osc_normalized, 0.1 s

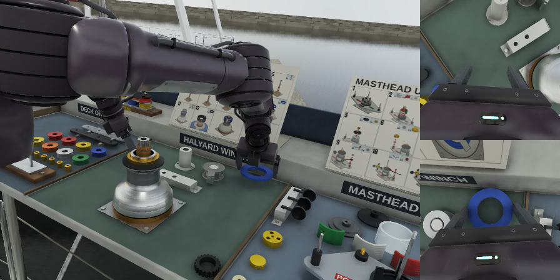R 747 -258 48, 49 8 -87, 16 -99 0, 103. L 571 95 83, 34 -25 -91, -60 -80 -1, 80. Base. Camera -148 -561 501, 82 44 -37, 50 -86 8

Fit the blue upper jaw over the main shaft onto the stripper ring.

[-0.104, 0.061, 0.094, -0.002, 0.001, 0.094, -0.62, 0.000, 0.000, 0.000, 0.000, 0.000, 0.000, -0.45, 0.000, 0.000, 0.000]
